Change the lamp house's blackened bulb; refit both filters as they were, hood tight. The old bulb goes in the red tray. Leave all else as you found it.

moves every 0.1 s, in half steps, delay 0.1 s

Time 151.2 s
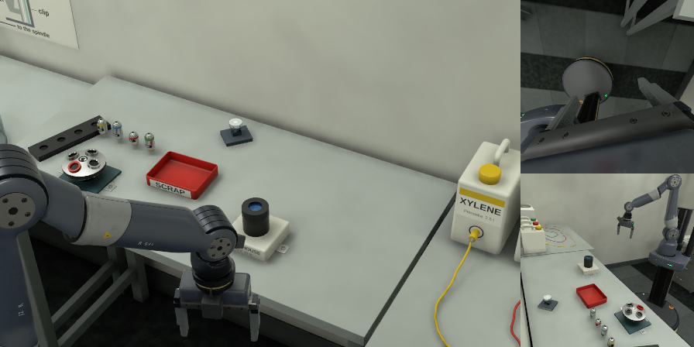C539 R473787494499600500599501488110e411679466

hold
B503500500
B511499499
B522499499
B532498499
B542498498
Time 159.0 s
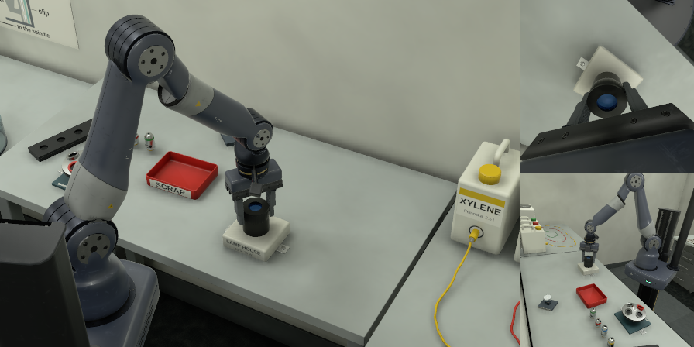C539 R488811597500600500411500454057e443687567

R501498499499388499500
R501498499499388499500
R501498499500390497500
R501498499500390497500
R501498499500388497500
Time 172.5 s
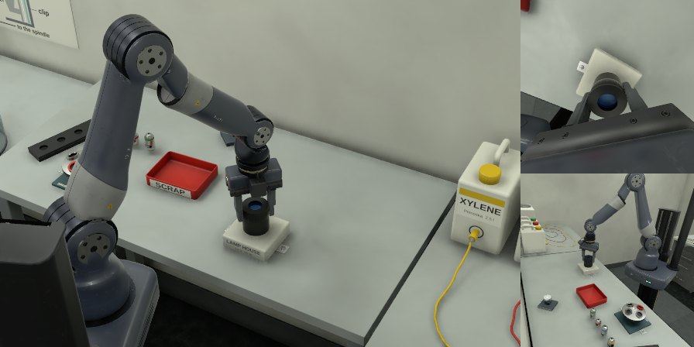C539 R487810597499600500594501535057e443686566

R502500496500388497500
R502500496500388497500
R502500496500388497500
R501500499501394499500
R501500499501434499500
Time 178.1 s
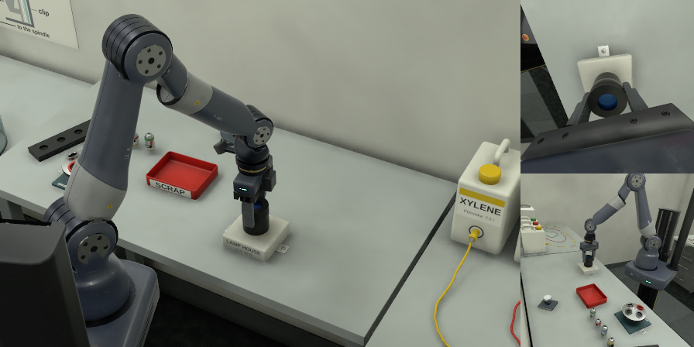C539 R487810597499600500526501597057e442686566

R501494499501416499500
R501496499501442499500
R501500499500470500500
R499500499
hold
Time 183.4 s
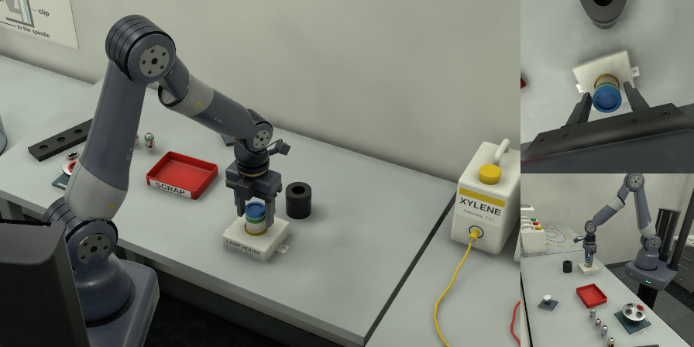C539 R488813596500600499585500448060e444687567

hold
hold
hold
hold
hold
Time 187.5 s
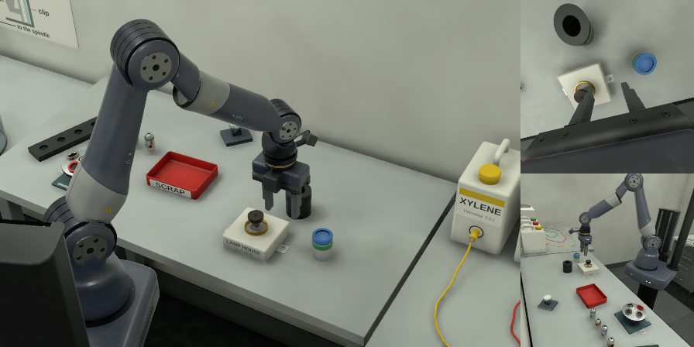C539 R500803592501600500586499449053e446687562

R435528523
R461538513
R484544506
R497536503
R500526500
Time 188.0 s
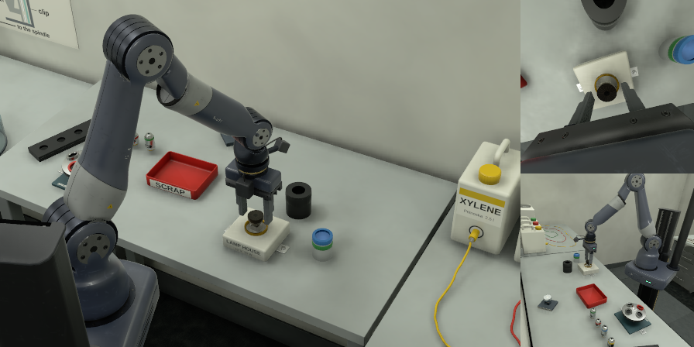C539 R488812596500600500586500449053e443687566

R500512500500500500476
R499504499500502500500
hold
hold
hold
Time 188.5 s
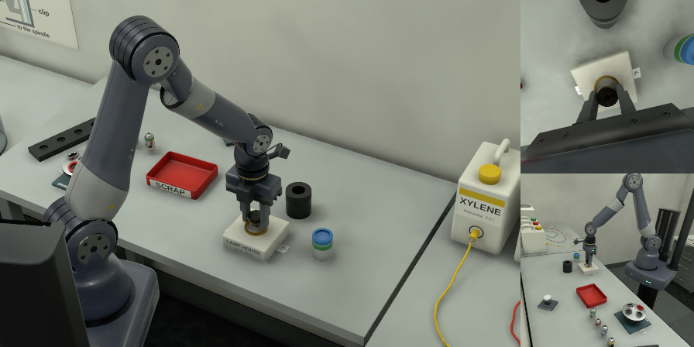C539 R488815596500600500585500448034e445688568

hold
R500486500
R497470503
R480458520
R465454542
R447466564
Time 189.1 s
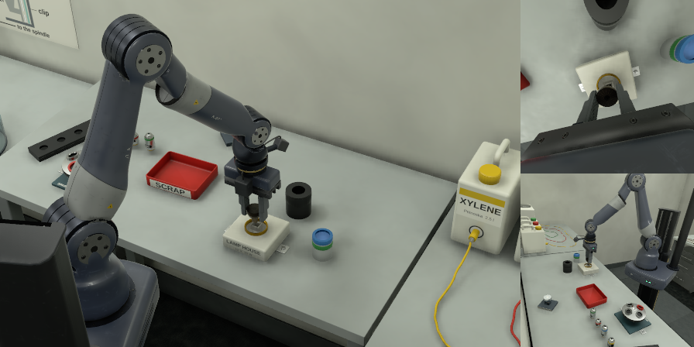C539 R486809598500600500585500448034e441686566

R435480580
R429490585
R429494588
R429500588
R427502587
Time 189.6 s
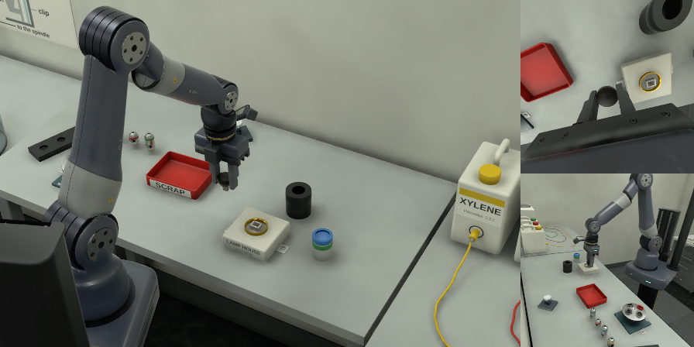C539 R470804619501600499585499448034e432685573

R429506585
R430510587503498503500
R432514583
R438518575501500501500
R450522561
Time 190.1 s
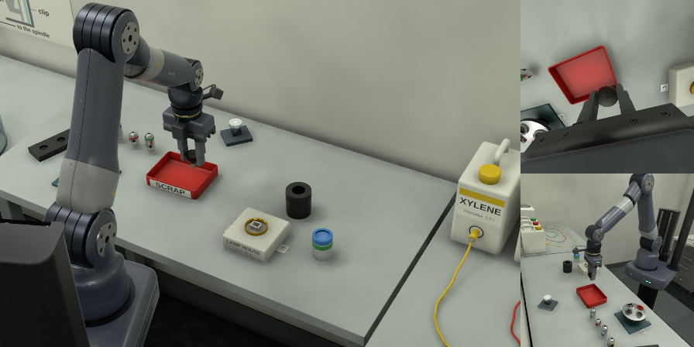C539 R451806642500600500586500449034e426689585

R464526546
R480524526
R492518510
R500510500
hold
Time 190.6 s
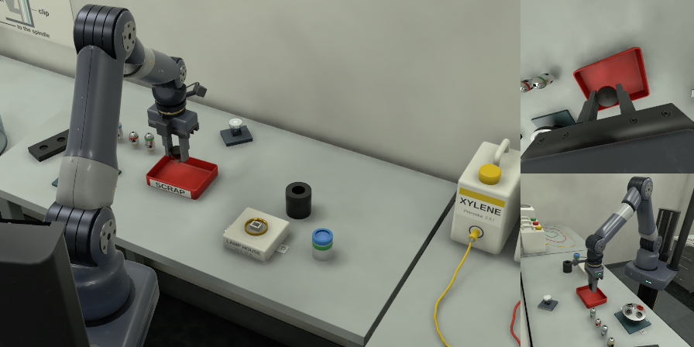C539 R442812653500600500586500448034e424694595

hold
hold
hold
R505502493
R509510489
R509524489
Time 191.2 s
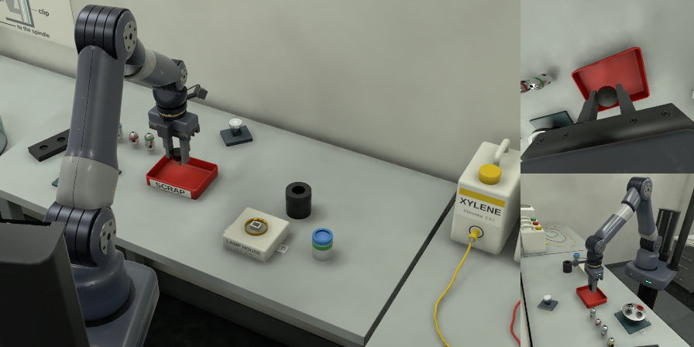C539 R443813652500600500586500448034e424694595

R505534493
R503534497
R500528497
R500518497
R499510499
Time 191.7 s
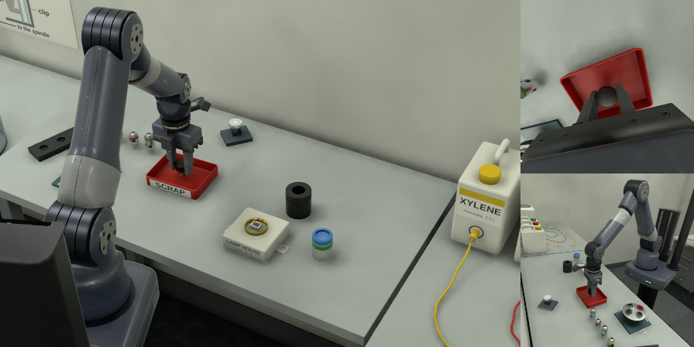C539 R444821651500600500586500448034e426698598

hold
R500500500
hold
hold
hold
R501498499500500500518
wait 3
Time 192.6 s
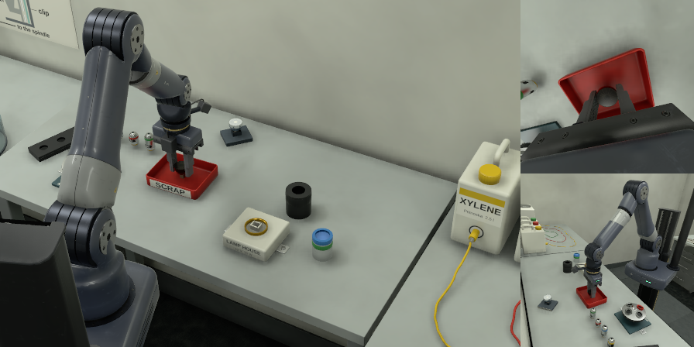C539 R444822651500600500586500448034e427698599

R499500499
hold
R500498497
R500486497
R501470499
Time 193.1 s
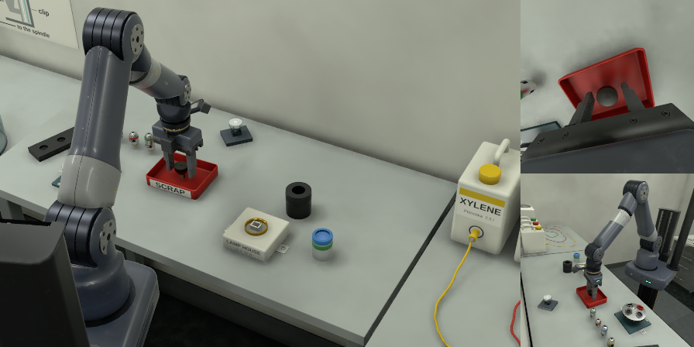C539 R444822651500600500586500448052e427698599

R508446509
R517432522
R533438546500498500500
R547458568
R558474582501496499500
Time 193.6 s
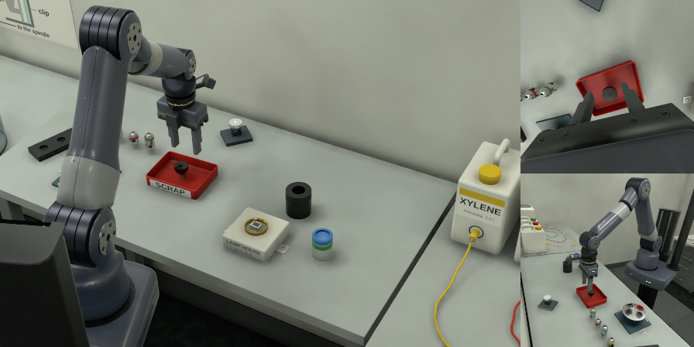C539 R449808659500600500586500449052e426695595

R558482585503492497500
R558488582504492499500
R559494584504492499500
R555500579504492496500
R550504574504492496500
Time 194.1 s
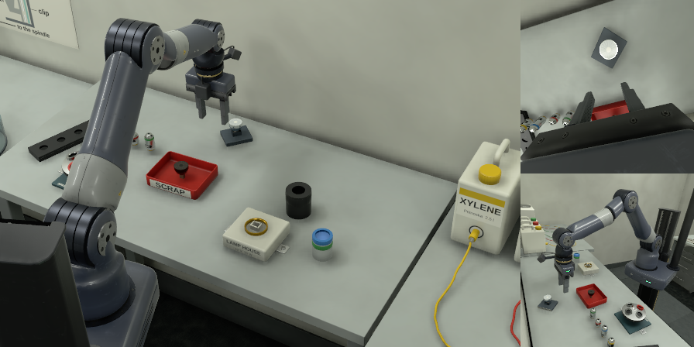C539 R465805682501600502589500455052e434709608

R542510559504494499500
R530514543504494499500
R516514524504494499500
R507512510
R503506503501498499500
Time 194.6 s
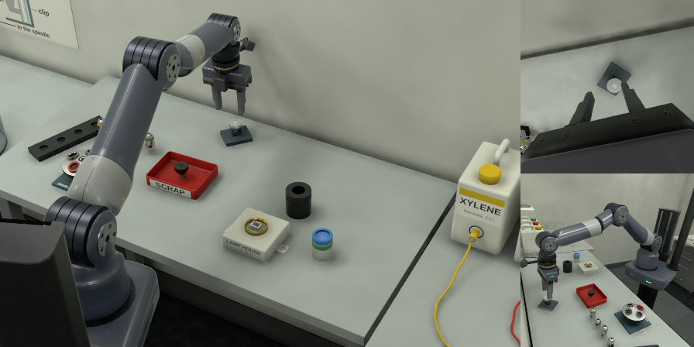C539 R473808695502600505592500460052e440724617

hold
hold
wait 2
R505504490
R509512486
R512526486
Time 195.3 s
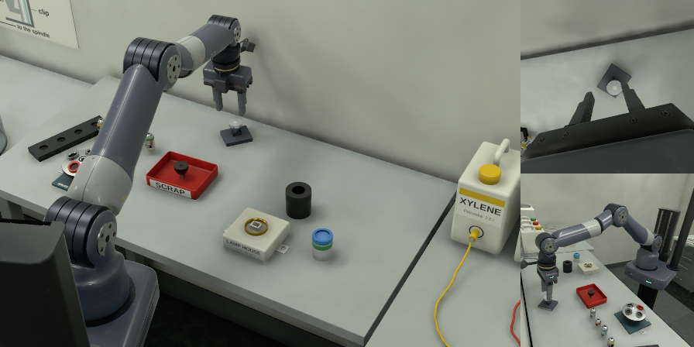C539 R473809694502600505592500461052e440725617

R509538489
R506538492
R503532497
R501522499
R499512499500500500477
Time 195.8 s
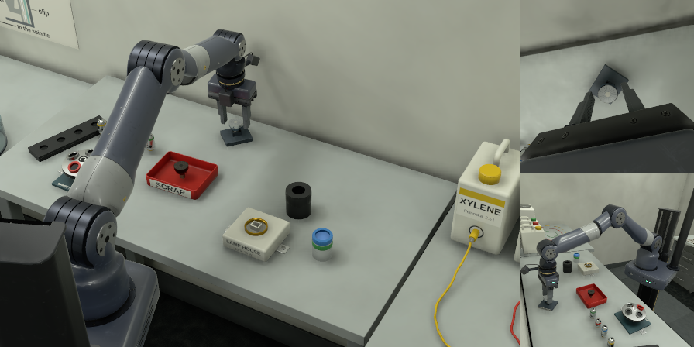C539 R475818692502600505592500461052e442727618

R499504499
hold
hold
R500498497
hold
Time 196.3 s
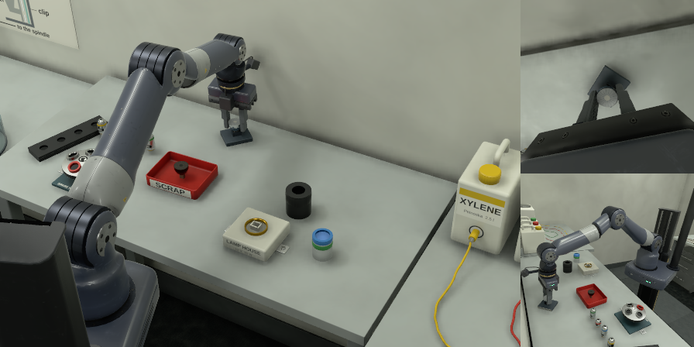C539 R475820692502600505592500461034e442728618

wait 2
R499486499
R499470496
R501452483
R505442466500502500500
R509446438500506500500
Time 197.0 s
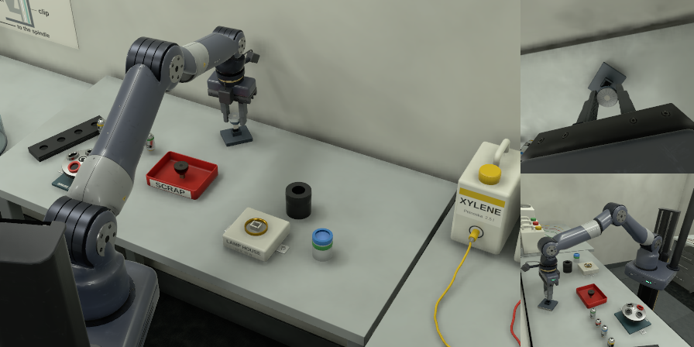C539 R476813690502600505592500461034e441724616

R512460411500510500500
R514472399500518500500
R514480396500526500500
R514486396499528501500
R513488397499528501500
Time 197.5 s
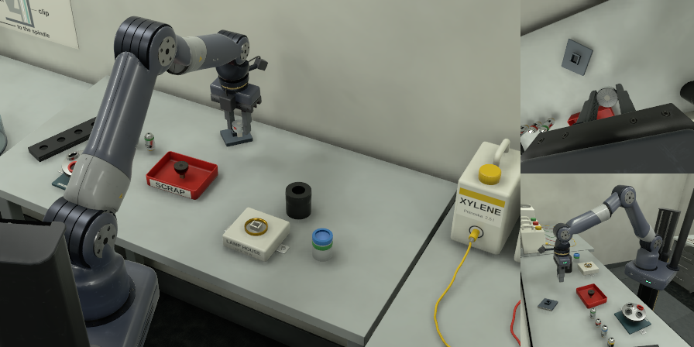C539 R479804666503600506584500446034e440705601

R513490394500530500500
R514492396500530500500
R514496396499528501500
R514498396497528500500
R514500396499528499500
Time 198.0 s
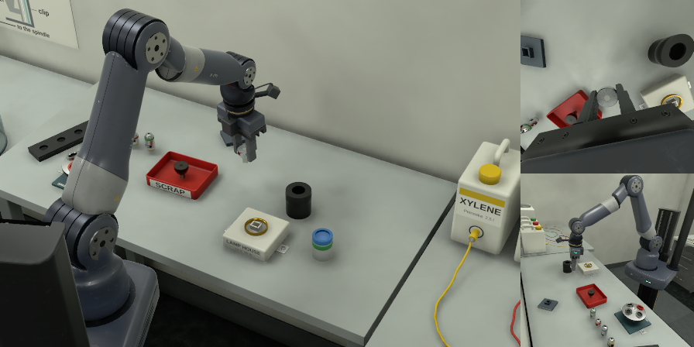C539 R483803638504600504567501426034e439693584

R514502396500528500500
R513506394500530500500
R513508397499528499500
R514510404497528500500
R512514414499528501500
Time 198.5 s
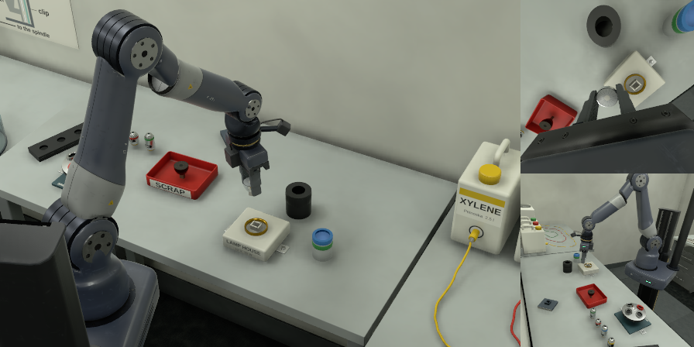C539 R486804610506600503545500411034e438686570

R509520433500522500500
R507524451499514499500
R503522473
R500518492
R500510500
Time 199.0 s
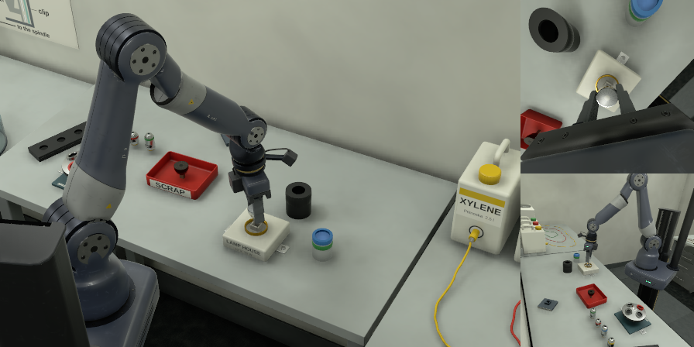C539 R488810596506600502531500405034e440685565

hold
hold
R499500501
R499504501
R500508500
R500510500
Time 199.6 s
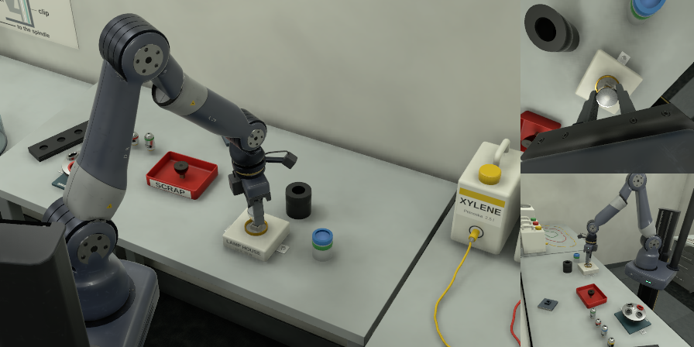C539 R488811597506600501531500405034e441686566

R499510499
R499510499
R501510499
R501510499
R500508500
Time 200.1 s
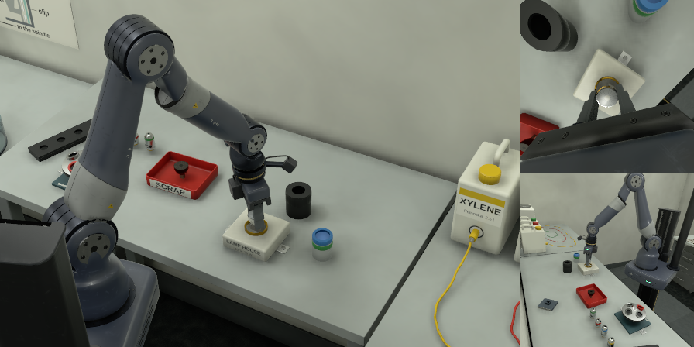C539 R488814597506600502531500405034e443687567

hold
hold
R500500500
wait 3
R500500500500500500518
hold
hold
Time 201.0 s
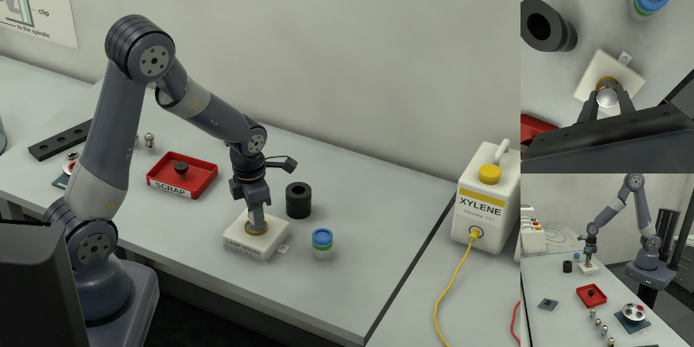C539 R488814597506600501531500405034e443687567

hold
hold
hold
R499496499
R499488499
